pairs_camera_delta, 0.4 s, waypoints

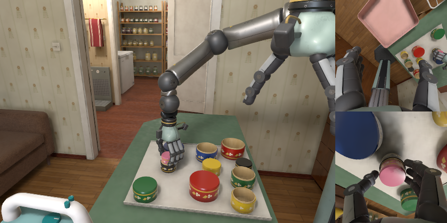R 1 187 908, -2 94 34, 64 27 -72, 64, tips 0 -38 144, 23 37 147, 0 43 147, -23 37 146. L 205 -7 367, 0 93 36, -63 -28 73, 126, tips 0 76 145, 23 -74 147, 0 -74 147, -23 -74 147. Base. Camera 564, 0 -93 -36

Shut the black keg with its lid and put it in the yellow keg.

R: position x=+1 y=-6 z=-2 rotation rx=+0.0 ry=+0.0 rz=+0.1 grip=+11 thumb thumb_x=+0 thumb_y=-8 thumb_z=+1 index index_x=+0 index_y=+7 index_z=+0 middle middle_x=+0 middle_y=+5 middle_z=+0 ring ring_x=+0 ring_y=+8 ring_z=+0 | L: position x=+0 y=-1 z=+0 rotation rx=+0.0 ry=+0.0 rz=+0.1 | base forward=+0 left=+0 turn_left=+0.0
